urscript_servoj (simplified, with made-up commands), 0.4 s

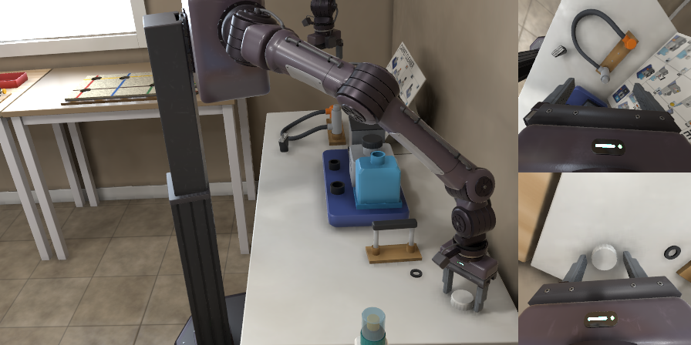R joints 72 57 -126 55 -40 18 -105, 438 -544 19, 0 0 -100, -42 91 0, 68. L joints 126 71 -136 110 -75 6 -124, 422 371 269, 1 0 -100, 94 34 1, 110. Torso joints 867. Base. Camera -118 -1350 872, 14 86 -49, 98 -20 -8
right: servoj([1.2631, 0.9997, -2.2065, 0.9661, -0.6965, 0.3102, -1.8386])
right: rq_move(98)
left: servoj([2.2059, 1.2306, -2.3779, 1.9231, -1.3063, 0.1133, -2.1682])
left: rq_move(0)
set_torso([0.867])
set_base([0.000, 0.000, 0.0000])

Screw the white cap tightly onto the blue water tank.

right: servoj([1.2472, 0.9888, -2.2048, 0.9503, -0.6859, 0.3165, -1.8356])
right: rq_move(158)
set_base([0.000, 0.000, -0.0005])
